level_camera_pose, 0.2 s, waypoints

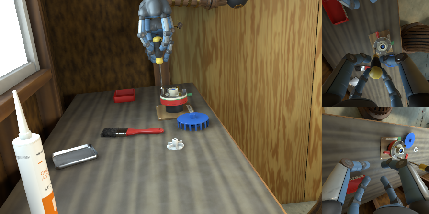R -25 241 1415, 3 91 -42, -65 -30 -69, 53, tips 0 -36 178, 37 0 179, 0 36 179, -36 0 179. L -25 159 1203, 0 100 0, 83 0 56, 41, tips 0 30 179, 31 0 179, 0 -30 178, -30 0 179. Base. Camera 1383, -3 32 95, 100 9 0
R494560604503591458435470431053t500500500i500500500m500500500r500500500 L494540551500600500583500556041t500500500i500500500m500500500r500500500 B500500500

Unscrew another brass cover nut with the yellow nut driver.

R494560604503591458435469431053 L494539551500600500598500519041i500500499
